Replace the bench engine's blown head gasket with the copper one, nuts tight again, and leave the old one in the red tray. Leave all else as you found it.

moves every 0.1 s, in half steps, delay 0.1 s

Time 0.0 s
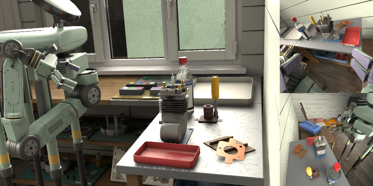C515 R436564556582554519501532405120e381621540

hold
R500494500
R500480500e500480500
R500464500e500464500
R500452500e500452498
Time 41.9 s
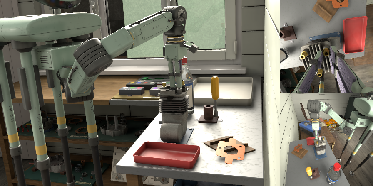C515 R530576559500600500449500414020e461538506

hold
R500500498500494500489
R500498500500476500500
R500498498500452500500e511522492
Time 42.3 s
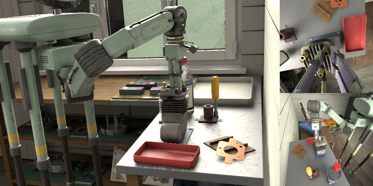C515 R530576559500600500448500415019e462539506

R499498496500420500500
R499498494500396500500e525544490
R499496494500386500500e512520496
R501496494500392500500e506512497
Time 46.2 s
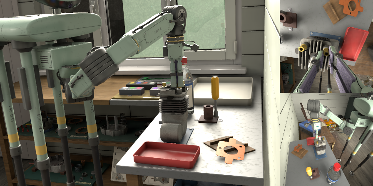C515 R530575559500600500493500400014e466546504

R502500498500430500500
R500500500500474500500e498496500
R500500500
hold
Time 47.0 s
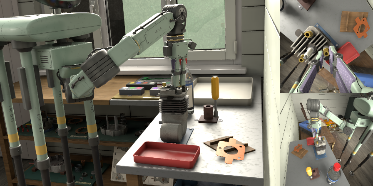C515 R530574558500600500544500410014e466547504

R514474445500550500500e474474502
R523486411500564500500e465478495
R528498390498572500500e467488493
R530514382498580500500e470496490
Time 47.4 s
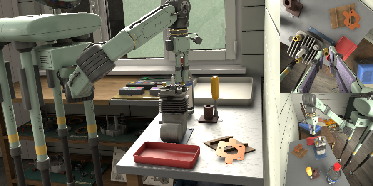C515 R533568547500600500515500401014e462542504

R530528380498590498500e474498492
R531544384498598498500e478504491
R528562390498602498500e484512490
R524582405498604498500e488520488
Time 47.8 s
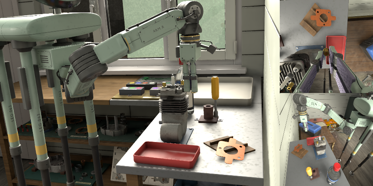C515 R540573523499600500453500411014e457542503

R520596420498604498500e492528485
R517608439498600498500e494532485
R513620451500596498500e495540483
R509624466500588498500e498540484
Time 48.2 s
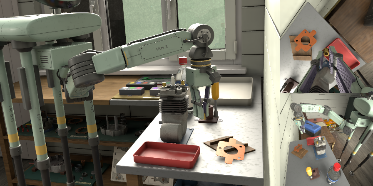C515 R544592506500600500406500466014e456548500

R505618479500578500500e498540486
R503602491500564500500e498538488
R501586496500550498500e500534490
R502562498498528498500e499522494
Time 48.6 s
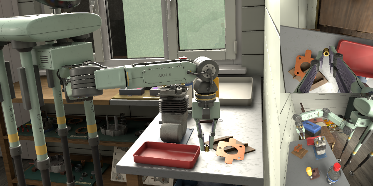C515 R545617501499600500403499522014e455556497

R500544500
R500520502500500500500
hold
hold
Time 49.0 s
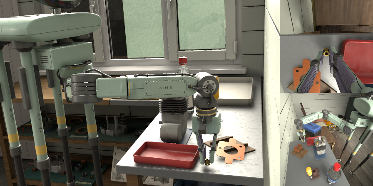C515 R546626501500600500406500534014e455560496

hold
R500500500
R500504500
R502508500
R502510500
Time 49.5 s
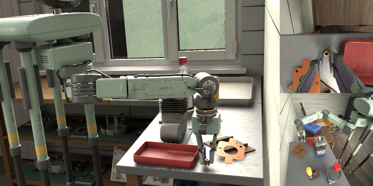C515 R546627501500600500406500534014e455560496

R500510500
R500508500
R500508500
R500500500
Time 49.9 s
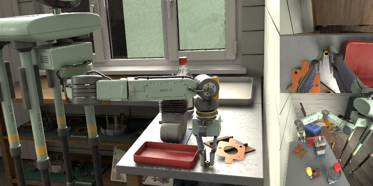C515 R546628500500600500406500534014e456561496

hold
hold
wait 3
R500500500500500500510
R500500500500500500509
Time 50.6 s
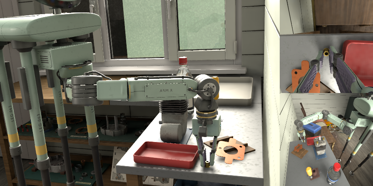C515 R546628500500600500406500534014e456561496

hold
hold
R500492500
R500476500
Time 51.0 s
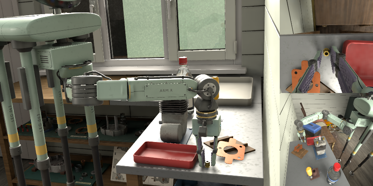C515 R546628500500600500406500534023e456562496

R500452500500510500500
R500430502500532500500e500460510
R499408508500554500500e500442516
R499390516500570500500e499434520
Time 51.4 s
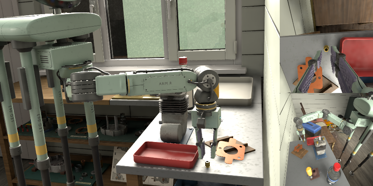C515 R546620501500600500410500543023e455557497

R498382527500582500500e503452518
R496382537500590500500e505454519
R494392552502594502500e509462519
R492398568500598502500e511462521
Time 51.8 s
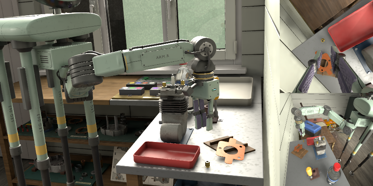C515 R545596506500600500447500585023e455546501

R493412582500598500500e513468520
R491422597500600500500e515470520
R488438605502596502500e517474520
R489452613502594502500e523478521
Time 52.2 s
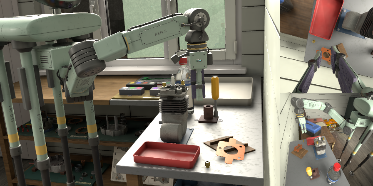C515 R543576522501600500515500599023e457538505

R488466619500590500500e529486520
R486478622500582500500e535494519
R487488623502576500500e542496520
R487496625502568502500e550502523
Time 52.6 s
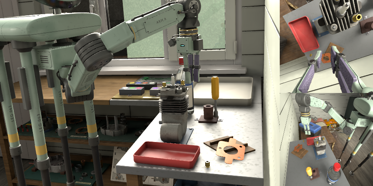C515 R540568547500600499571500571023e463535509

R489504611502564502500e546498523
R491516588502564500500e539508516
R493528560502554500500e526510508
R496542529502530500500e514518498
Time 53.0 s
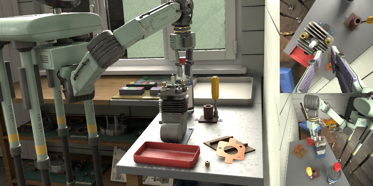C515 R537569570500600499595500530023e472534514

R499538506e503516491
R502522498
R502506498
hold
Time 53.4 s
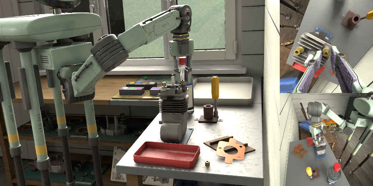C515 R537575573500600500598500517023e474537513

hold
R498500500500500500477
hold
hold
hold
